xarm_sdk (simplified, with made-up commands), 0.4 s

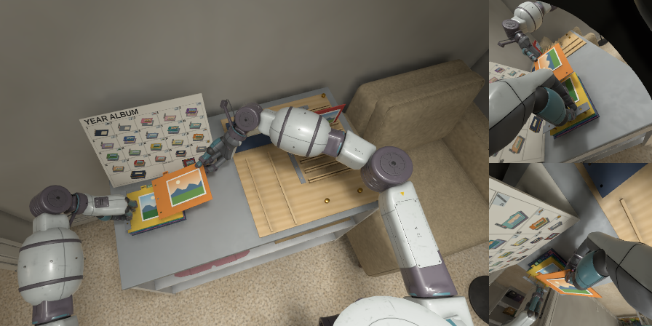R 796 294 145, -38 91 -16, 3 -17 -99, 0, tips 21 48 152, 30 66 154, 5 66 154. L 688 583 88, 3 -4 -100, -11 99 -4, 0, tips 21 -47 153, 30 -63 154, 5 -69 156. Base. Camera 320 239 1080, 43 -9 -90, -22 -98 0
right.set_servo_cartesian([795.8, 293.8, 144.8, -99.4, 2.2, 22.4])
right.set_gripper_position(0)
right.move_thumb(21.5, 48.0, 152.3)
right.move_index(29.5, 65.7, 153.5)
right.move_middle(5.0, 65.9, 154.0)
left.set_servo_cartesian([687.6, 583.0, 87.7, -177.8, 1.3, -173.9])
left.set_gripper_position(0)
left.move_thumb(20.9, -47.4, 153.2)
left.move_index(30.2, -63.1, 154.2)
left.move_middle(5.3, -68.8, 155.6)
base.move(0.0, 0.0, 0.0)

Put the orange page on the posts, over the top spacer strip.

right.set_servo_cartesian([795.8, 293.7, 145.0, -99.3, 2.2, 22.4])
right.move_thumb(23.7, 69.6, 144.0)
right.move_index(28.9, 52.8, 148.0)
right.move_middle(6.2, 58.4, 149.7)
left.set_servo_cartesian([687.7, 582.5, 78.9, -177.8, 1.3, -173.9])
left.move_thumb(22.3, -59.5, 149.4)
left.move_index(29.7, -56.8, 151.6)
left.move_middle(5.7, -63.1, 153.0)
base.move(0.1, 0.0, 0.0)
